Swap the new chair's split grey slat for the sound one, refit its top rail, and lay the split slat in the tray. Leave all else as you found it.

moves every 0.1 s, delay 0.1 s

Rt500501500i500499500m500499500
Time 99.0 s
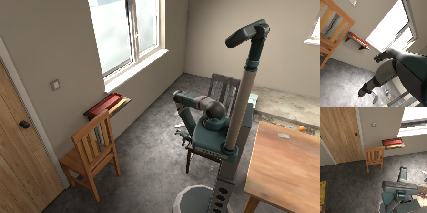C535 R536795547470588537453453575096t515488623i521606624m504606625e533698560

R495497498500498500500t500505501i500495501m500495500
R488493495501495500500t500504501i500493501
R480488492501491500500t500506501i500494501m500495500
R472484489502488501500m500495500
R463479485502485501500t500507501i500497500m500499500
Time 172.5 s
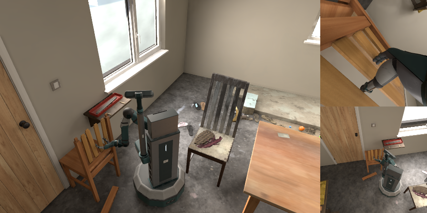C535 R355842586413485547453500412084t515497624i521597626m504596625e430759589

R507499496500499500500
R511500493500498500500
R513504486497496499500
R511510478494494497500m499500500
R506516470491492495500
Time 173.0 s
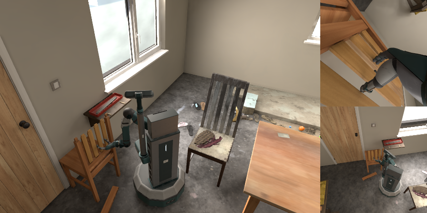C535 R359843583411487544456499410084t515497624i521596626m505596625e430758588

R502521465488491493500
R500524463486491492500
R499525463486492491500
R498526464486493490500
R499527468486494489500
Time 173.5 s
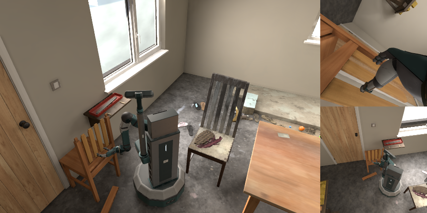C535 R360855565405507532468484407084t515497624i521596626m504596625e427764579

R499527472485495489500
R499527475485496488500
R499528479486497488500
R500527483486499488500
R500527486486500487500
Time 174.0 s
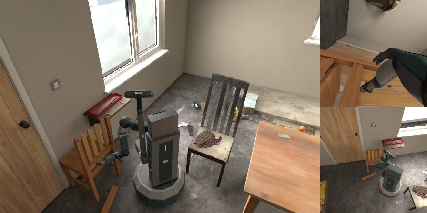C535 R359871551407533519470466411084t515497624i521596626m504596625e423771572

R499527488486501487500
R499527489486501487500
R500527490486502487500
R500527491486502488500
R499528492486503488500
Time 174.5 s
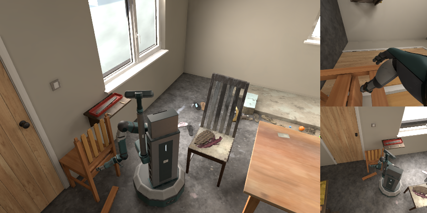C535 R359886545419557508459453422084t515497624i521596626m504596625e419779568

R499528492486503487500
R499527492487504487500
R499527493487504487500
R499528494487505487500
R499528494487505488500
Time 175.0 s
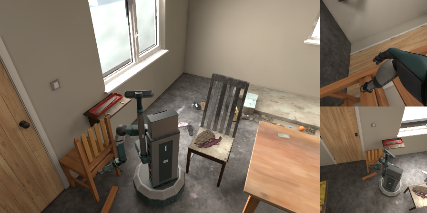C535 R359903540436577496440447440084t515497624i521596626m504596625e415790566

R499528494487506488500
R499528494487506488500
R500528494487506488500
R500528494488507488500
R499528494488507488500
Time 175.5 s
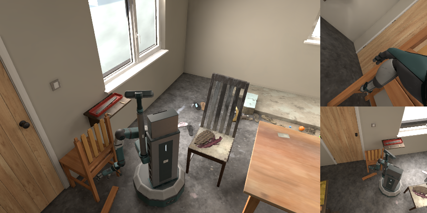C535 R359918537452586483424450458084t515497624i521596626m504596625e412798564

R499528495488508488500
R499528495488508488500
R499529495488508488500
R499529495488509488500
R499529495488509488500
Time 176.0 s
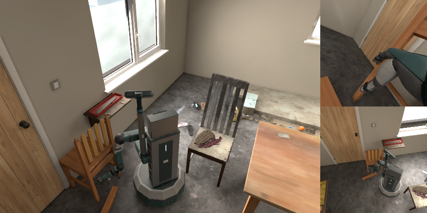C535 R359933533469590469410462480084t515497624i521596626m504596625e410810563

R499529495489509488500
R500530495489509488500
R500530495490510489500
R500528496490509489500
R500525496491509490500
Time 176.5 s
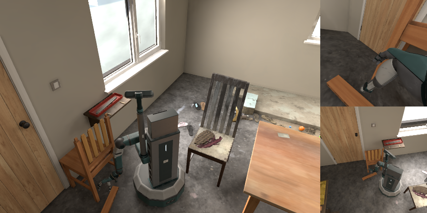C535 R359949529482587455402481502084t515497624i521596626m504596625e410823562

R500521497493507492500
R500516498495506494500
R499511499496504496500
R499507500498503497500
R500503500
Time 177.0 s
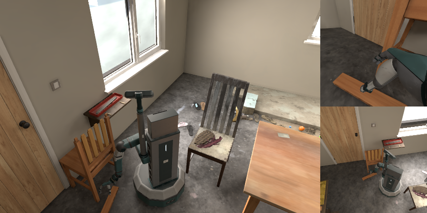C535 R359959527488583446401496516084t515497624i521596626m504596625e410832561

hold
hold
hold
R500502500
R500507500e500507500
R500513500e500514500
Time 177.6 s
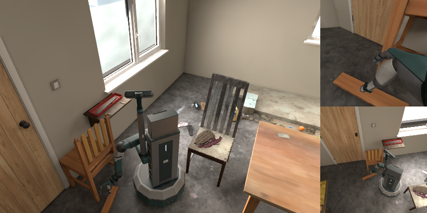C535 R359960527489583446401498517084t515497624i521596626m504596625e411833562

R500519500e500520500
R500525500e501525500
R500525500e500526500
R500523500e500524500
R500521500e500522500
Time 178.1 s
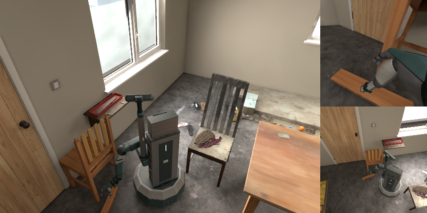C535 R359971527489583446401498517084t515497624i521596626m504596625e411844562

R500520500e500520500
R500519500e500520500
R500519500e500519500
R500519500e500519500
R500519500e500519500
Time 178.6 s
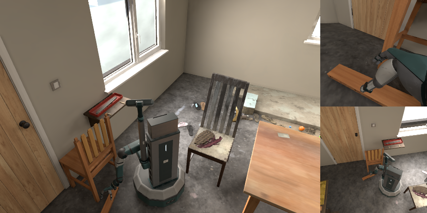C535 R359982527489583446401498517084t515497624i521596626m504596625e411855562

R500518500e500519500
R500517500e500517500
R500516500e500516499
R500517500e499518500
R500515500e499516500
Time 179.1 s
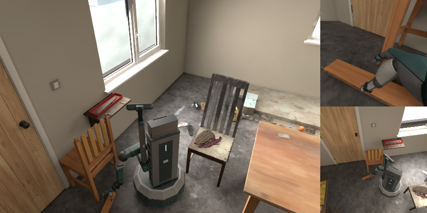C535 R359992527489583446401498517084t515497624i521596626m504596625e411864562

R500510500e499510500
hold
hold
hold
hold
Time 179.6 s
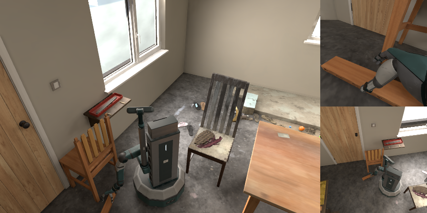C535 R359996527489583446401498517084t515497624i521596626m504596625e410869562

hold
R501507500
R501513500
R500520501
R500524501
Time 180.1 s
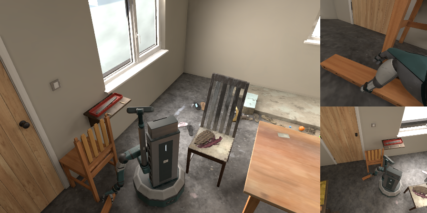C535 R360999527489583446401498517084t515497624i521596626m504596625e411872562

R501523501
R501518501
R500513501
R499508501
hold
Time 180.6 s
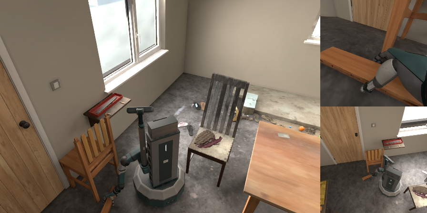C535 R360999527489583446401498517084t515497624i521596626m504596625e413882563

R500501501
hold
R500500500
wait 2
Rt500504500i500496500m500495500
hold
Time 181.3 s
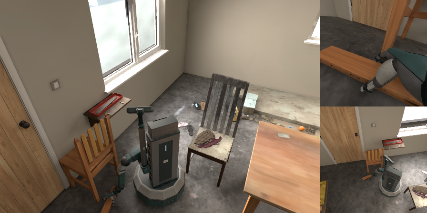C535 R360999527489583446401498517083t515497624i521596626m504596625e413884563

Rt500504500i500496500m500495500
Rt500504500i500496500m500495500
Rt500504500i500496500m500495500
Rt500504500i500496500m500495500
Rt500504500i500501500m501500500
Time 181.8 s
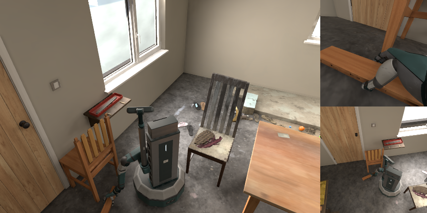C535 R360999527489583446401498517070t515504625i521590626m504589625e413884563

Rt500504500m500501500
Rt500504500
Rt500499500
Rt501514499i500490500m500494499
Rt502530496i500479499m501488499
R500499500t503542490i500472497m501484497
R500492500m500485498
R500483500t503542489i499471496m500482497
R500471500500500501500
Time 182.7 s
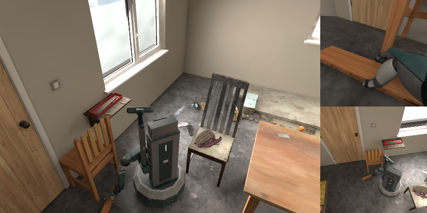C535 R360999528489584446401498517063t515510624i521588625m504588625e413883563

R501462501500500501500
R502452501500499502500
R503444501500499503500
R503437501501498503500
R504433501501498503500
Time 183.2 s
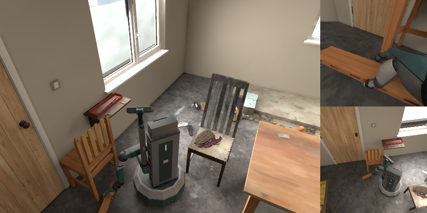C535 R361989529487583446401495516063t514510624i520588625m504588625e410862562

R505432502501498503500
R505431502501498504500
R505431502501498504500
R506431503501498505500
R506432504501498506500
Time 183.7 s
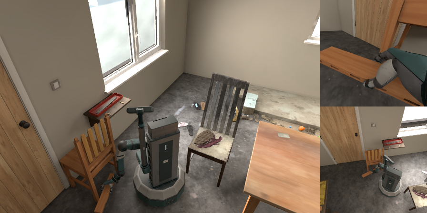C535 R363954531483583447402488513063t514510624i520588625m504588625e414829564

R507432504501498507500
R507432505501498508500
R507432506501498509500
R507432507501498509500
R508432508502498510500
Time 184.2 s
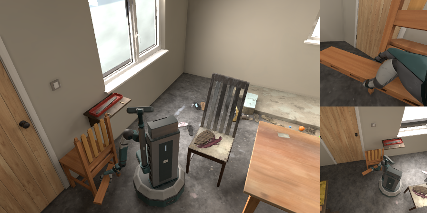C535 R366919534474581448404475509063t514509624i520588625m504588625e429800572

R509432510502498512500
R509433510502498513500
R508434510502498513500
R507433509502499513500
R506433509503499514500
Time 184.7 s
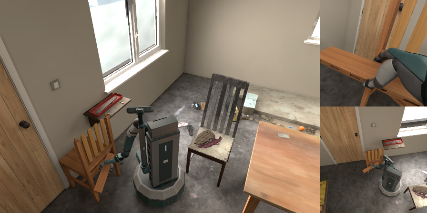C535 R370884539459576450411455504063t514509624i520587625m504587625e454780584

R505433508504499515500t505543489m501484497
R503434507504499515500
R502434506504499515500
R500433505505499516500
R498433503505500517500
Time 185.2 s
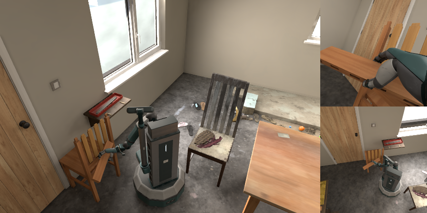C535 R371849544442566453425433499063t515509624i520587625m504587625e480773596

R495434502505500517500
R494434501506501517500
R493435501507501518500
R492435501507502519500
R490435503506503519500
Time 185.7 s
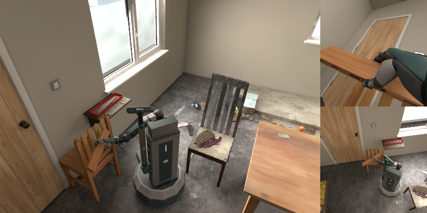C535 R368814545423550460449414491063t516509625i520587625m504587625e494773602

R489436508505505519500
R488439515504507519500
R488443524502508518500
R488453536500510516500
R487464547498512515500
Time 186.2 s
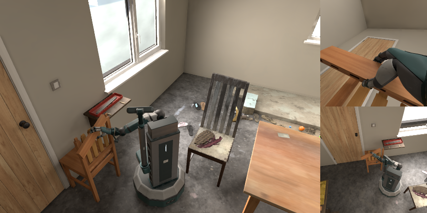C535 R361781551407524472479403487063t516509625i521587625m504587625e495773601

R486476549497511512500
R486486545497510509500
R487493537498508507500
R487498529499506505500
R489500519499504502500
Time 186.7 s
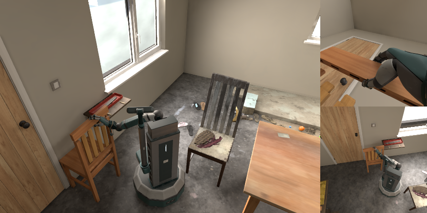C535 R354768573401504489496400493063t517508625i521587625m504587625e491773599

R492500511t501544489m500485498
R496500505
R498500503500501501500
hold
hold
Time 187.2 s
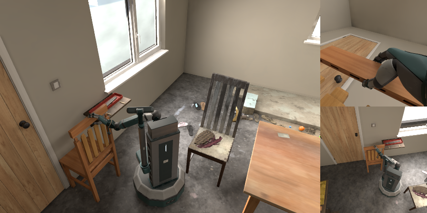C535 R350768579400502493498400494063t516508625i521587625m504587625e487773598

hold
hold
hold
R502500499
R503502498
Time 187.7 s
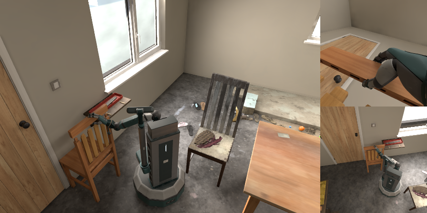C535 R349768579400502493499400494063t516508625i521587625m504587625e487773598

R504503498500500499500
R503503498501500499500
R503503498
R501504499
R501504500
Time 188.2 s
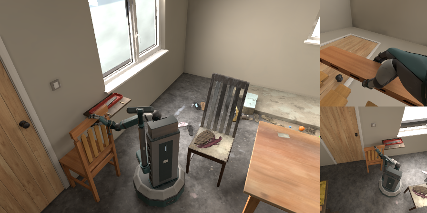C535 R351771578400503493497400493063t516508625i521587625m504587625e488773599

R500505500
R500505500
R500504500
R501503500
R501503500499499501500
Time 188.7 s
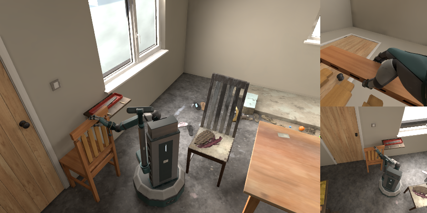C535 R351773578400503493498400493063t516508625i520587625m504587625e487773598

R500503500
R500504501
R501504501499499500500
R501504500t501544489
R501504500
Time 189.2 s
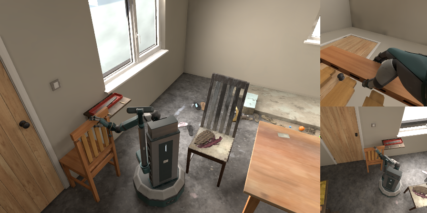C535 R351776578400502492498400495063t516508625i520587625m504587625e486773598

R501504500500500501500
R501505500
R500505500
R500505500
R501505500
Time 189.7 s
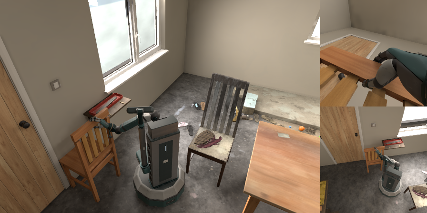C535 R351779579400501491499400495063t515509625i520587625m504587625e484773598

R501505500
R501505500
R501505500
R501505500
R501504499
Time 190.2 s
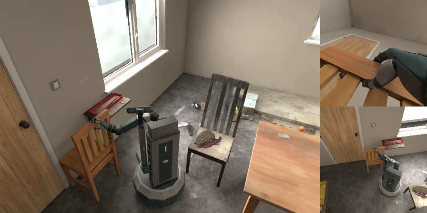C535 R351782579400501491499400495063t515509625i520587625m504587625e483773598

R500503499
hold
R500499500
hold
R500499500500500500500
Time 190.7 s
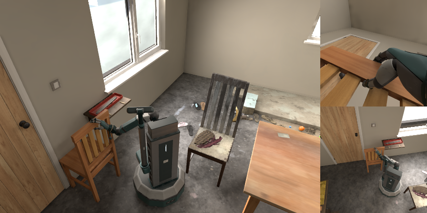C535 R351782579400501491500400495063t515509625i520587625m504587625e482773598

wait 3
Rt499527496i500483499m500490499
R500499500500500499500t500505500i500497500m500498500
R500498500t500498500i500502500m500502500
Rt500497500i500504500m500504500
R500499500500500500500t500492499i500508500m500508500
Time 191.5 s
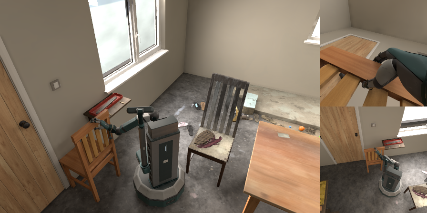C535 R351782579400501491499400496066t516506625i521588625m504587625e483773598

R501498500t500485499i500510501m500513500
R505499500t500488499i500507500m500507500
R511500500t500496500i500501500m500502500
R519501499500499500500t500503500
R525502496500498499500
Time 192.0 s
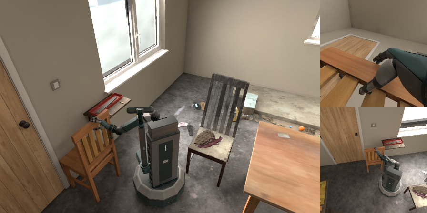C535 R353782579400501491499400496091t516492624i521598626m504598625e485773598

R528507486500496497500
R526511476501494496500t499501501
R518511471501493496500
R510509472501493495500
R505506478501495496500t500501500
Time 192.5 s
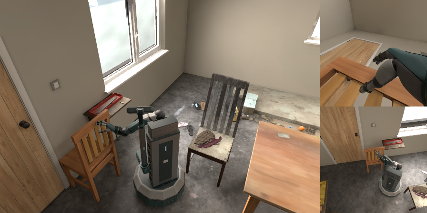C535 R366786571402506483495400495087t515495625i521597626m504598626e497773600

R503503485501496498500
R502501491500498499500
R501500496
hold
hold
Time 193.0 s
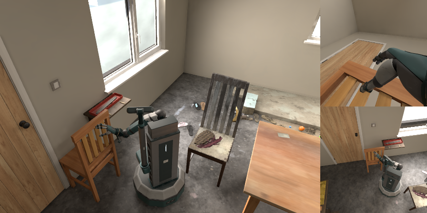C535 R367787564403510478491401493086t515496625i521597626m504598626e498773601

R500500500
hold
hold
hold
hold
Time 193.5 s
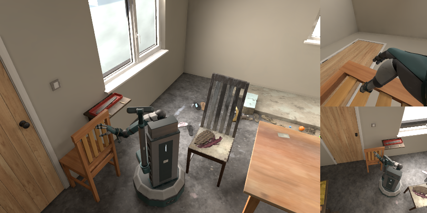C535 R367788564403510478491401493086t515496625i521597626m504598626e497773601

hold
hold
hold
hold
hold
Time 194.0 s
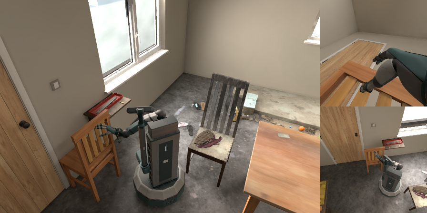C535 R367788564403510478491401493086t515496625i521597626m504598626e497773601

done
